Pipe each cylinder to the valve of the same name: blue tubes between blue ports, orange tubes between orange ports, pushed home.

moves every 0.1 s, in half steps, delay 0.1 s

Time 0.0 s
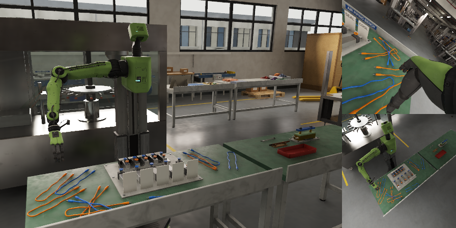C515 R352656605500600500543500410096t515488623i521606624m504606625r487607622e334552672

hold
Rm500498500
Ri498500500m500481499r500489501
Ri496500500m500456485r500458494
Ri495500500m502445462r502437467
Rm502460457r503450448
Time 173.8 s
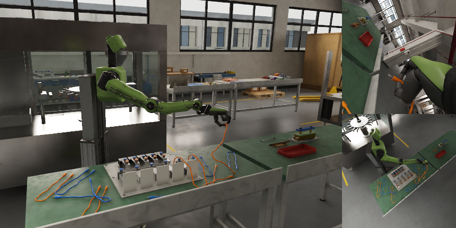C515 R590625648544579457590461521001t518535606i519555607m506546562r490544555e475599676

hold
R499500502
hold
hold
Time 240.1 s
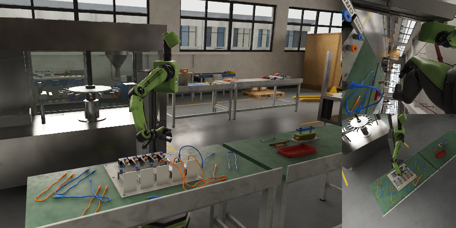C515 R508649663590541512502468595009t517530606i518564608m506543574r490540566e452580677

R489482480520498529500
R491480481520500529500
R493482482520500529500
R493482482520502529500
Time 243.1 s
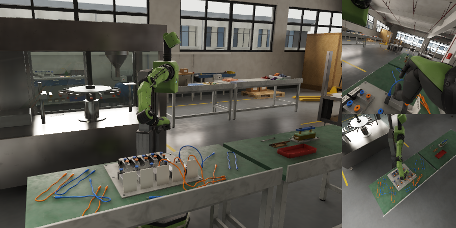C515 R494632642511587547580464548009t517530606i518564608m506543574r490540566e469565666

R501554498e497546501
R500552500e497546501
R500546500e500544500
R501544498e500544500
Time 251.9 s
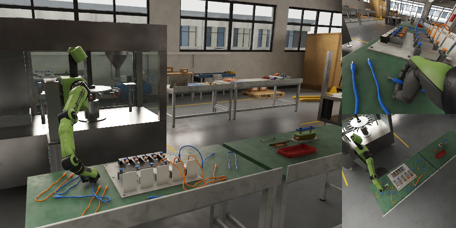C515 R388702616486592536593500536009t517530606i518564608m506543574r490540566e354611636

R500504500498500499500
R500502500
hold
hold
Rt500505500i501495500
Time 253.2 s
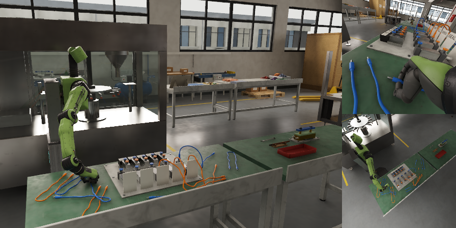C515 R388703615487593535593500536000t518535605i519556607m506543573r490540565e354611636

Rt503523484i505480484m500500497r500500497
Rt502520488i504481488m500500497r500500497
Rt501516491i503484491m500500497
R500488500504498502500t501512494i502487493m500500497r500500497
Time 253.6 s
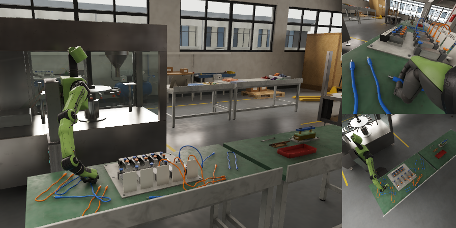C515 R388703615486593535593500536000t518536606i519556607m506544569r490540561e354611636

R502470501510496502500t502515491i503484490m500500497
R518452495508492501500t502512493i502487492m500500497r500501497
R544444485500488500500t502513492m500500497r500501497
R568444476492488499500m500500497
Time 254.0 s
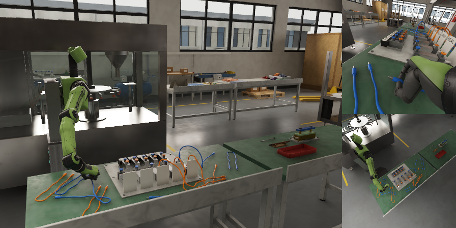C515 R391695614484591538592499540000t518536606i519556608m506544566r490541558e357610636

R582448473486490498500t502513493m500501498r500501498
R587450471482492496500
R587450471481494494500
R587450471479496493500
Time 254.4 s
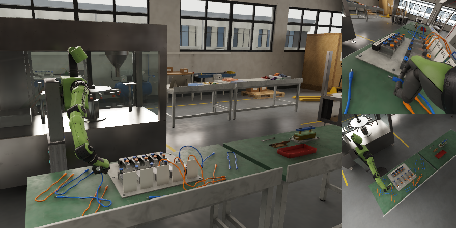C515 R409684607483595526589503546000t518536606i519556608m506544563r490542556e368604636

R588452469477498492500
R588454469476502489500
R586456468476506489500
R585458466475510487500
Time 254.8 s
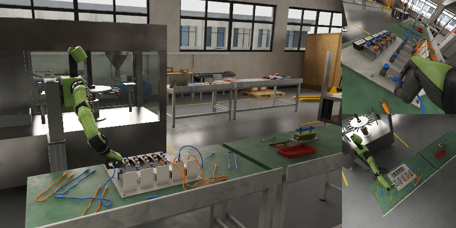C515 R431672599490599507589505545000t518536606i519556608m506545563r490542556e381597638

R584458463476514485500
R580460463478520481500t501514492i503486491r500501500
R573466460479522479500t501513493i503487492
R563470458481524478500t501516491i503485490
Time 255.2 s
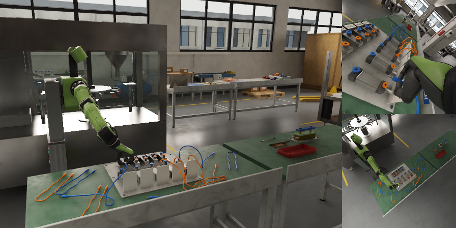C515 R449664590503599490595500532000t518536606i519556608m506545563r490543556e386593640

R554472458485528480500t502519489i504482488
R547472459487528479500t503521486i505480485
R542474460487528479500t503523484i505478483
R536476459490530478500m500501499
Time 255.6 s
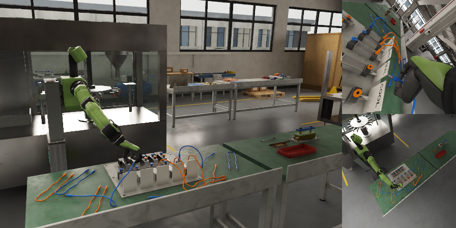C515 R460657580515596478599488511000t519536606i519556608m506545563r490543556e388593641

R532476462492528479500t501519488i504481487
R526476461492528479500t501515491i503485490m500501499r500501499
R523476462492530479500t501512493i503487492
R521474463495530478500t501515491i503484490
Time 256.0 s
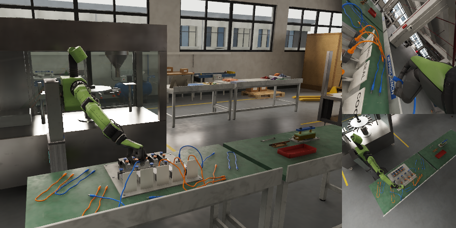C515 R465653572523593470596474493000t519536606i519556608m506546562r490544555e388594641

R518474464495530478500t501518488i504482487r500500501
R514474464496530479500t501514491i503485490
R511472465497530477500t501512493i503487492
R510470467497528477500
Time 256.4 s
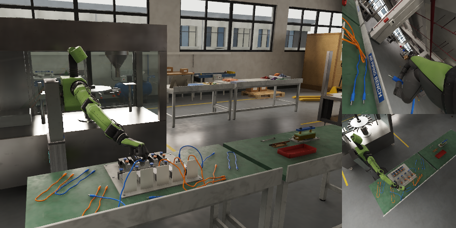C515 R470646563531586460585456470000t519536606i519556608m506546562r490544556e388595641

R509468471496528479500
R506466472499530478500
R504464471499530478500
R502466477498526479500
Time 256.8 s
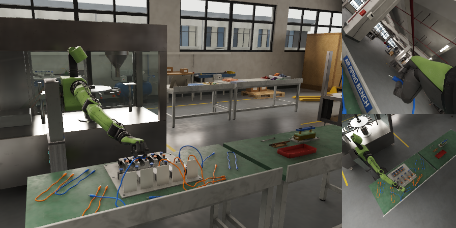C515 R471638556535580452568443454000t519536606i519556608m506546562r490544556e389595642

R499474482498520484500
R499478487499516487500
R499478488499514488500
R499478488499514488500
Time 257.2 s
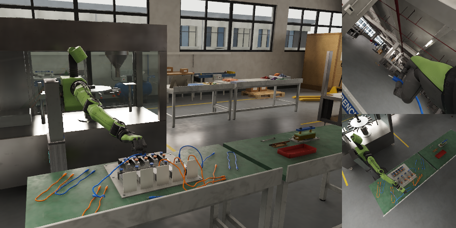C515 R471633552537576447554436445000t519536606i519556608m506546562r490544556e390595642

R498478490500514489500
R496478489500514489500
R496474489499514488500
R496474489499514488500
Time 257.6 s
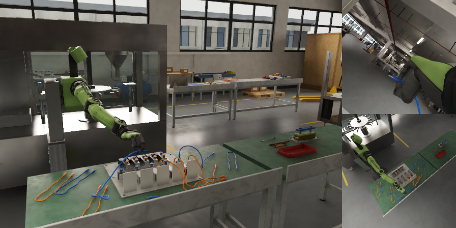C515 R470628550537573443542432440000t519536606i519556608m506546562r490544556e391595642

R498472490500514489500
R494468489500518485500
R487460485502524481500
R487464485501520483500
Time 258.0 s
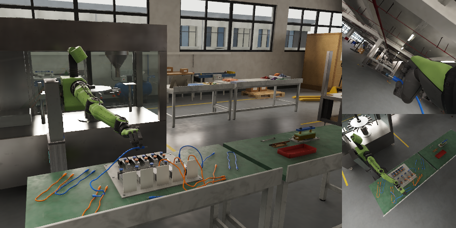C515 R469622547537570438528429436000t519536606i519556608m506546562r490544556e392595643

R492482494
hold
hold
hold
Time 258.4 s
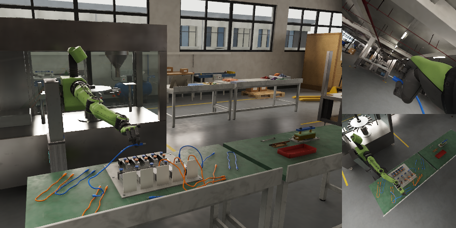C515 R467619546537568436519427434000t519536606i519556608m506546562r490544556e392593643

hold
hold
R492476494500512489500
R480454487502526481500
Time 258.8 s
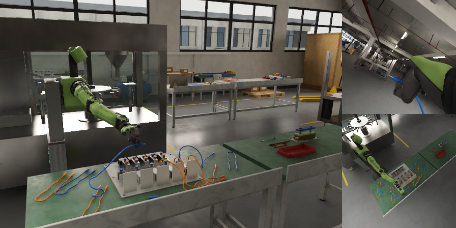C515 R467617545537567435515427433000t519536606i519556608m506546562r490544556e393593643

R474442484502530477500
R471442487502530477500
R466438487501530478500
R464434488503528479500
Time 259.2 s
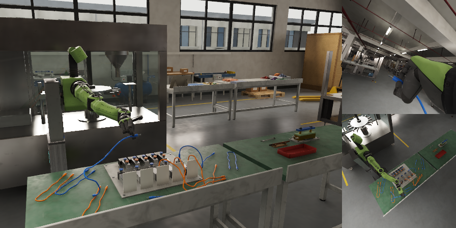C515 R461606542533562429490428432000t519536606i519556608m506546562r490544556e394590644

R459432488503528479500
R454430490500528480500
R450426493499528482500
R448424494502528481500t500512494i503487491m500499501
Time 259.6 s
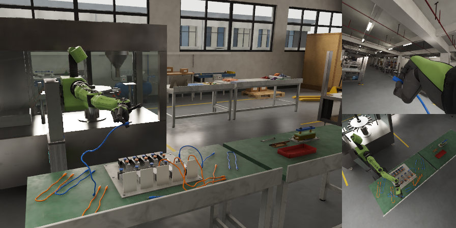C515 R451589539525558423462432437000t519536606i519556608m506546562r490544556e394582644

R445422495501526483500
R443420496500524485500
R440420497500524485500
R437418498499522487500
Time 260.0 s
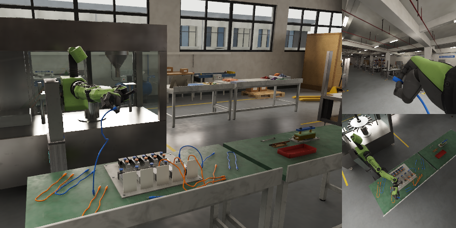C515 R439573537519556419445438444000t518536606i519556608m506545563r490544556e393576643

R436418500499520488500
R436418502499520488500
R435418504499518488500
R434418506498516490500
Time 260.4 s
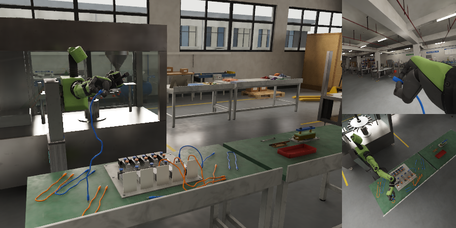C515 R423553537511554416430445455000t518536606i519556608m506545563r490544556e388564642

R434418506497514492500
R433418507495512491500t501514493i504485490
R433420507494512493500t501517490i504483487
R432422509495510496500t500513493i503486490m500500499
